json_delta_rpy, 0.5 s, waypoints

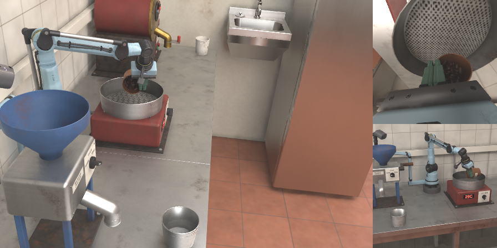R 261 251 212, -11 41 -90, -97 -25 0, 5. Camera 508 -1163 890, -3 86 -51, 99 8 8

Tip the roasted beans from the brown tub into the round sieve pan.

{"arm": {"position": {"x": 2.7, "y": -13.8, "z": -2.8}, "rotation": {"roll": 20.0, "pitch": 4.4, "yaw": 0.7}, "grip": 0.00}}
